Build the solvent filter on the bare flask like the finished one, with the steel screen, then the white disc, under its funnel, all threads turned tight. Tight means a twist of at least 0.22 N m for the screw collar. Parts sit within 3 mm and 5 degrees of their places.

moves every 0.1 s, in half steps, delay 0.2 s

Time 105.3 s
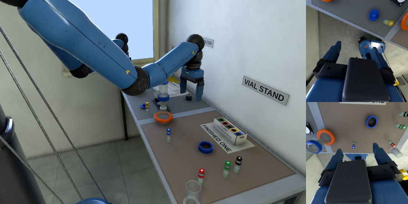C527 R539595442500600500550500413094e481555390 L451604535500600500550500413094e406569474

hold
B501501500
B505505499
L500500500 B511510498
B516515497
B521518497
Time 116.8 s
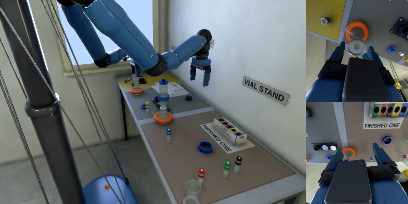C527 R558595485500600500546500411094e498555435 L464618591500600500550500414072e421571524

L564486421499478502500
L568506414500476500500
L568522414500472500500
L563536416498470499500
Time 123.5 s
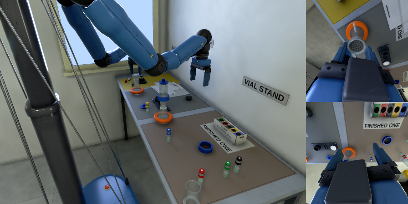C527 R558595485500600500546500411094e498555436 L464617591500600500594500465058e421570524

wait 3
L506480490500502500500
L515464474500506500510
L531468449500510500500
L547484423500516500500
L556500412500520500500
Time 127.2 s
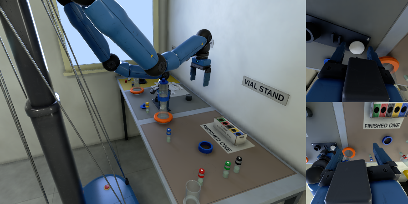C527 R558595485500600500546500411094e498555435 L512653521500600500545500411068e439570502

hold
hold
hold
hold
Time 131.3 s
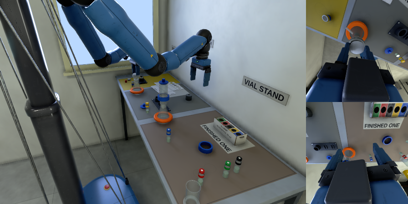C527 R558595485500600500546500411094e498555436 L464617591500600500556501417045e421570524

hold
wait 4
R495510472500500500484 L502476505
R490522440500502500500 L505452516
R484534406500504500500 L513442539500498500500
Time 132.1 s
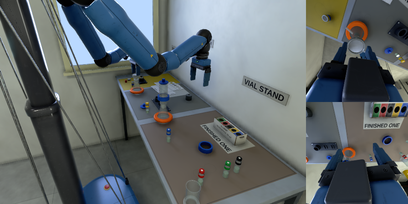C527 R558595485500600500546500411094e498555435 L464617591500600500556500417058e421570524

R479540385500504500500 L520444559500496500500
R477542377500504500500 L519458561500496500500
R477540377500506500500 L516476550
R473538375499506502500 L510488531
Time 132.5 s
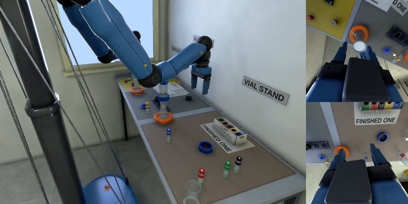C527 R555602466500600500544500410078e491565423 L466606599500600500557500418058e426565533

R472536374499506502500 L503492515
R473532373498506499500 L500496504
R471530372498506499500
R470528373500508500500 L500498500
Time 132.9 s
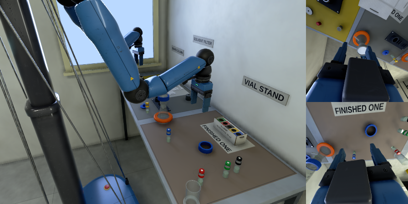C527 R549610439500600501540501408078e479573408 L469602607500600500558500418058e429560539

R470526373500508500500
R470526373497506501500
R469524375497506501500
R468524372498506499500
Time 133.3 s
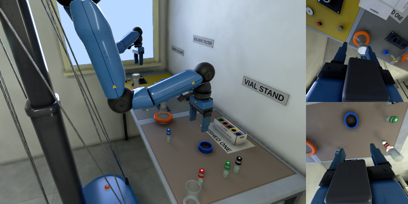C527 R543617411500600501535501406078e466577399 L469602607500600500558500418058e429560540

R469524371498506499500
R469526371497506501500
R471528376497504501500
R475526390497504501500
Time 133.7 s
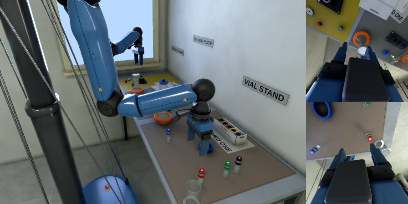C527 R536622383500600501531501405078e458578396 L469602607500600500558500418058e429560540

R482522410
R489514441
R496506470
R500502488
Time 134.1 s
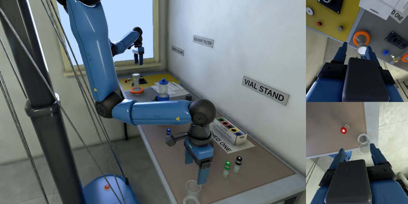C527 R530628359500600501528501404078e458578393 L469602607500600500558500418058e429560540

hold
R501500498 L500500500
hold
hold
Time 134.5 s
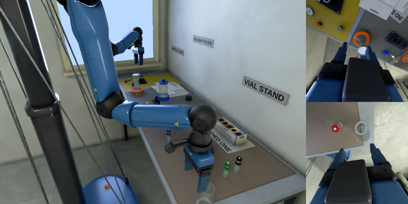C527 R529629355500600500528500404078e459578393 L469602607500600500558500418058e429560540

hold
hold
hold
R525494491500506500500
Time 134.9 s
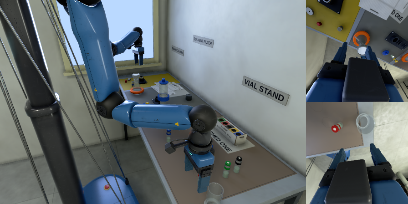C527 R529629355500600500528500404078e459578393 L469602607500600500558500418058e429560540

R553492484500510500500
R568496481500512500500
R567502482500514500500
R545504489
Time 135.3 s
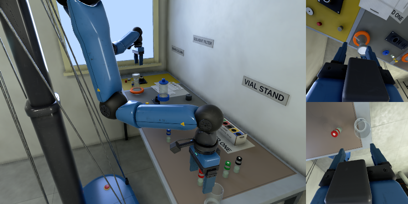C527 R534628354500600500524500403078e464577390 L469602607500600500558500418058e429560540

R522504494501504498500
R507502499
R502498501
hold
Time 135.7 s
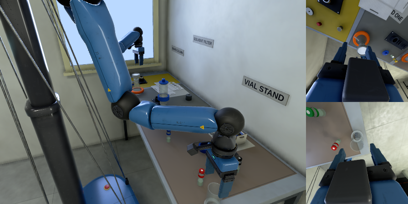C527 R545629351499600500518500402078e473575386 L469602607500600500558500418058e429560540

hold
hold
R501520498
R501538498
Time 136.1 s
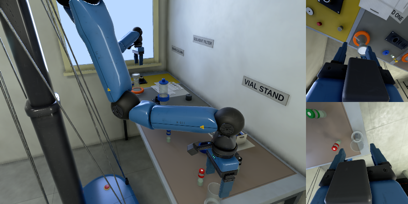C527 R545629351500600500517500402078e473575386 L469602607500600500558500418058e429560540

R498546499
R498542499
R500532500
R500520500
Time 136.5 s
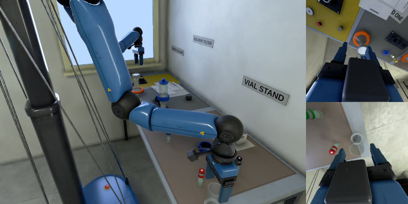C527 R545635351500600500518500402078e474575386 L469602607500600500558500418058e429560540

R500510500
hold
hold
R500498500500500500467
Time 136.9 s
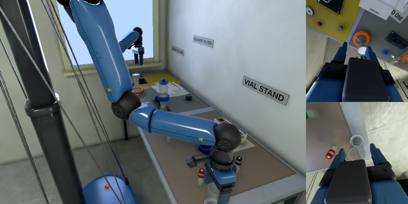C527 R545641351500600500518500402078e474575386 L469602607500600500558500418058e429560540

hold
R500500500
hold
hold
hold
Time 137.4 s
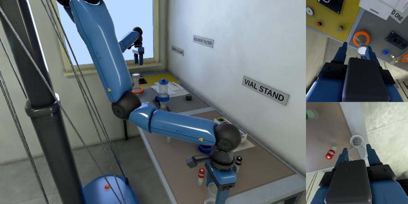C527 R545641351500600500518500402050e474575386 L469602607500600500558500418058e429560540

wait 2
R502472501500498500500
R508442507500494500500
R524422523500488500500
R539416540500482500500
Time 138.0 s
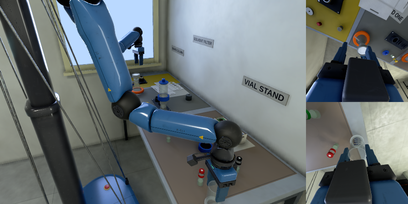C527 R546637351500600500519500402050e474575386 L469602607500600500558500418058e429560540

R549424560500476500500
R550436574500474500500
R544452586500474500500
R536462596500474500500
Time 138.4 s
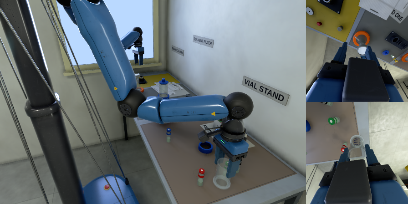C527 R555620361500600500533500406050e479574387 L469602607500600500558500418058e429560540

R527474604502472501500
R520480607502472501500
R514488606500476500500
R511492600501480498500
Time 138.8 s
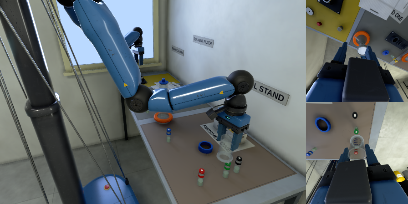C527 R562613383500600500552500415050e484572392 L469602607500600500558500418058e429560540

R508494576503486499500
R506496547502492501500
R504498521
hold
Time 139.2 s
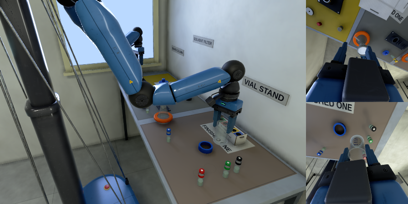C527 R564611402500600500563500422050e486571398 L469602607500600500558500418058e429560540

hold
hold
B500501501
B502508505
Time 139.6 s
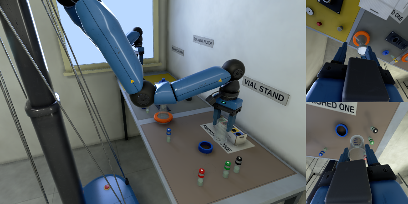C527 R565611403500600500563500423050e487571399 L469602607500600500558500418058e429560540

R499498502 B506521513
B510535522
B513547529
B515554533
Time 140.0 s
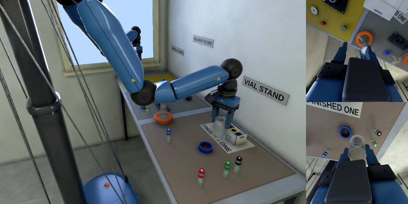C527 R565612412499600501565501424050e487571404 L463601612500600501560501420058e426560544

B515556534
B514552532
B512543527
B509530520
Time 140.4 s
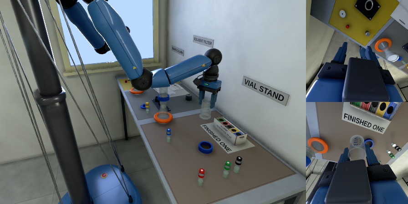C527 R560611455500600499573500431050e484571435 L439603644500600500568500426058e410560568

B504516511
hold
hold
hold
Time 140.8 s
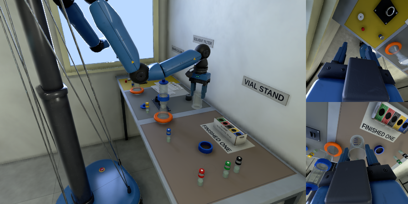C527 R556611474500600499576500435050e481571455 L425603657500600500571500430058e399560583

hold
hold
hold
hold
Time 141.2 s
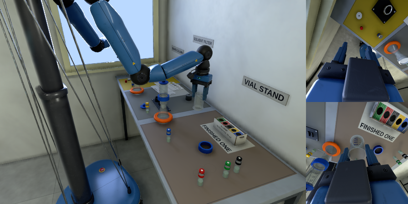C527 R557611471499600500576501435050e481571454 L427602654500600500571501430058e399560582

hold
hold
hold
R486500527 L507512475508510491518
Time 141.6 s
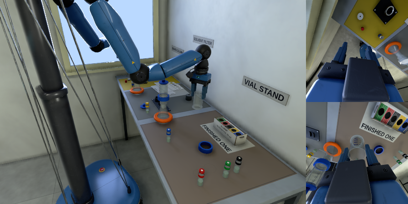C527 R556611473500600500576500435050e481571454 L426602656500600500571500430058e399560582

R469500560 L515526453518522478500
R451498589 L521540430529536462500
R440496608500498500500 L528542412536548447500
R433496616 L532538404536552437500
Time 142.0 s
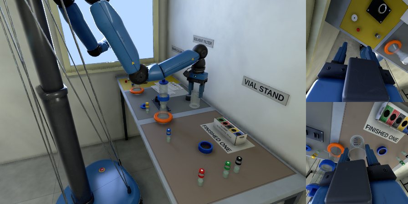C527 R552611481500600500576500435050e479571456 L429606649512599509563500422058e396566574

R433496616502498501500 L535532404530554432500
R433494616502498501500 L536530405521554430500
R432492618502498501500 L533530406516554427500
R429488618502496501500 L531532399507554425500
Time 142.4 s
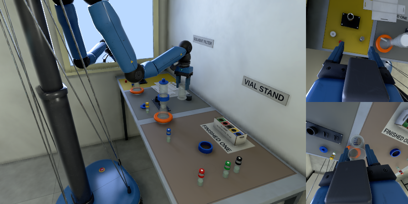C527 R538611506500600499577500436050e474572463 L436614628560578516527499404076e383577544

R428484617 L527530395500552428500
R426480613500498500500 L520524406495542439500
R421476609500498500500 L513518421494532454500
R419474605502496501500 L508512449496520473500
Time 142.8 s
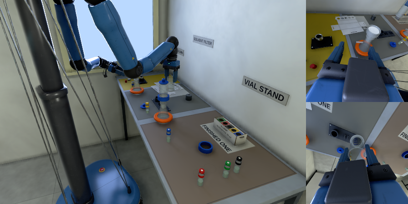C527 R522608532500600499578500438050e471570473 L442621606593535488488500401076e380578536

R419472602 L503506474498510490500
R415468601502498501500 L502502488500504497500
R412466598500498500500
R409468596500496500500
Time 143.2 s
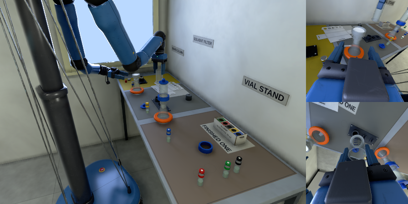C527 R505603555500600499580500439050e469566485 L444623596595518476475500403076e381578539

R405470593
R402476588503498500500
R402484585503498500500
R410498571502498501500
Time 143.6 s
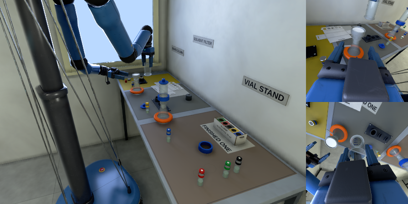C527 R484596576500600499581500441050e463558500 L444623596595518476475500403076e381578539

R425510557502498501500
R452512536
R478508518
R493504505
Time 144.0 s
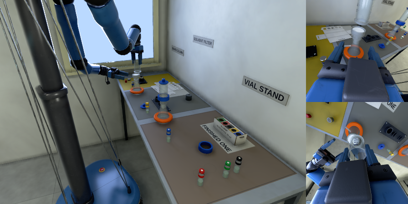C527 R466597590500600500582500442050e455550511 L444623596595518476475500403076e381578539

hold
hold
hold
hold
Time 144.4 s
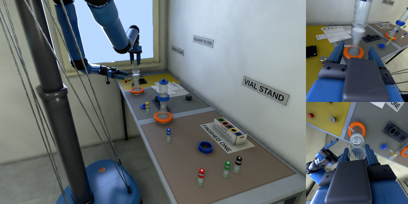C527 R464598592500600500582500442050e454548513 L444623596595518476475500403076e381578539

hold
hold
R498508499
R496518499
R496520499
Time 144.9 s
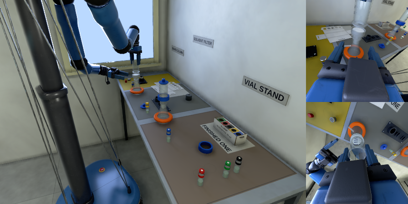C527 R464598592500600500582500442050e454548513 L444623596595518476475500403076e381578539

R498516499
hold
hold
hold
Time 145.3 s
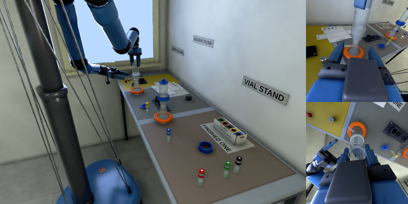C527 R464602591500600500582500442050e454549512 L444623596595518476475500403076e381578539

R500500500500500500519
hold
hold
hold
L500500500
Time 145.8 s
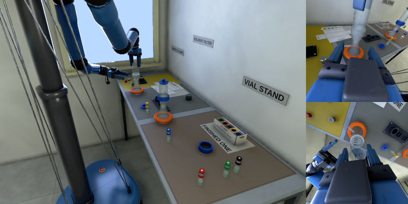C527 R464602592500600500582500442065e454549512 L444623596595518476475500403076e381578539

R501500498
R501486498
R500464500
R510446498500496500500
R526438490500488500500
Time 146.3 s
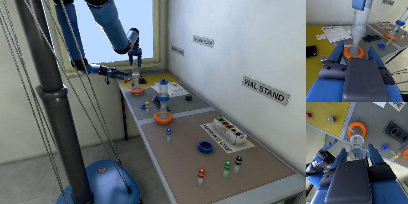C527 R464601591500600500582500442069e454549512 L444623596595518476475500403076e381578539

R553450476500480500522
R585476459500472500500
R607502445499468502500
R612516436497464500500
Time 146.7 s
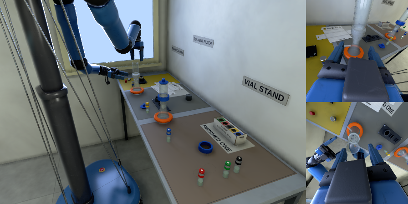C527 R470589589500600501586500449069e457549512 L444623596595518476475500403076e381578539

R607526433498462499500
R601530427501462498500
R595532422501460498500
R593534418498460499500
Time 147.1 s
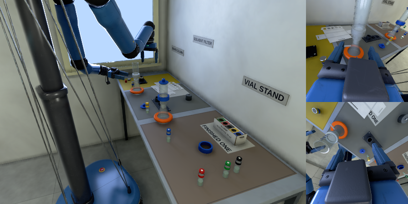C527 R493592576499600500597501474091e467554504 L444623596595518476475500403076e381578539

R589536413498460499500
R585534409500460500500
R580534405500460500500
R576534402500460500500
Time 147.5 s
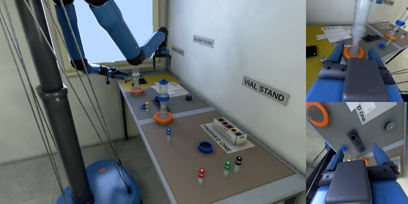C527 R514599558500600500600500504091e474561492 L444623596595518476475500403076e381578539

R567534397498462499500
R562532393500464497500
R557530389501464498500
R551530387500466500500
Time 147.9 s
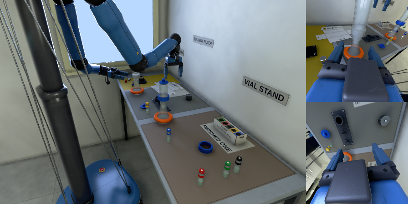C527 R531607536499600500594501533091e478566479 L444623596595518476475500403076e381578539

R547530386498468499500
R542530382498468499500
R536530380498470499500
R532530379498472499500
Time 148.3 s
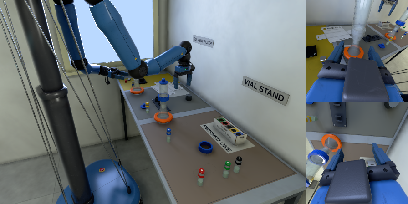C527 R542614511499600500583500556091e478570467 L444623596595518476475500403076e381578539

R528530381500474500500
R524532380500476500500
R522534378498478499500
R518538377498478499500
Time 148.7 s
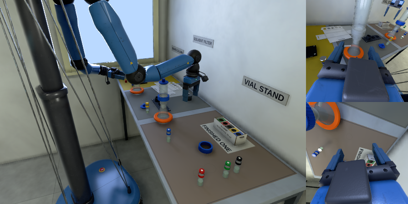C527 R550621485499600500569500573091e476573457 L444623596595518476475500403076e381578539

R518542380498480499500
R517546382498482499500
R518550383498484499500
R519554386500486500500
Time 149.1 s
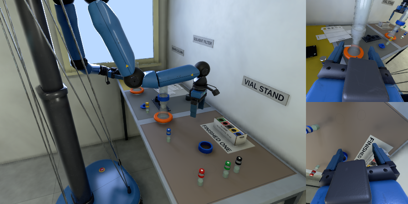C527 R554629458499600500556500583091e475574449 L444623596595518476475500403076e381578539

R518554399500488500500
R516548420498492499500
R513534446498494499500
R509520474
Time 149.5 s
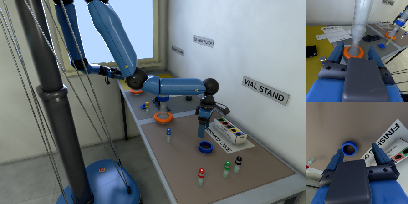C527 R557641433499600501547500589091e479572442 L444623596595518476475500403076e381578539

R505508491
R501502496498500499500
hold
hold
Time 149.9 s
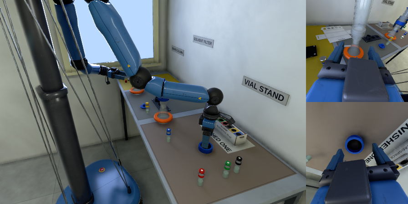C527 R559646426499600500544500590091e483570439 L444623596595518476475500403076e381578539

hold
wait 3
R500498503
hold
hold
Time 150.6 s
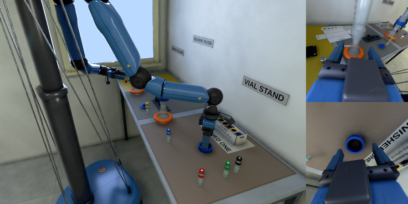C527 R559646425500600500544500590091e483570439 L444623596595518476475500403076e381578539

hold
R494518495 L528504492
R488536490 L555510486
R491536492 L566512482
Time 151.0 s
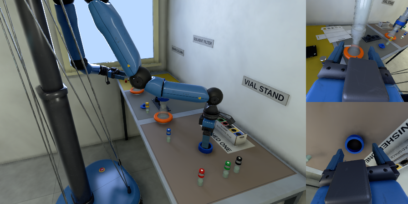C527 R559646426500600500544500590091e483570439 L444623596595518476475500403076e381578539

R497524497 L565512484
R500512500 L562510484
L555510486
L539506490
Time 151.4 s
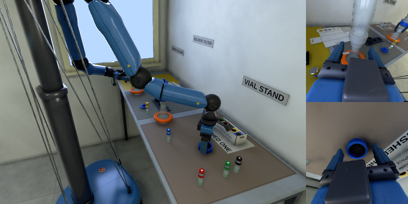C527 R558653424500600500544500590091e483570438 L459626592595518475475500403076e382578539

L524504493
L511502496
hold
hold
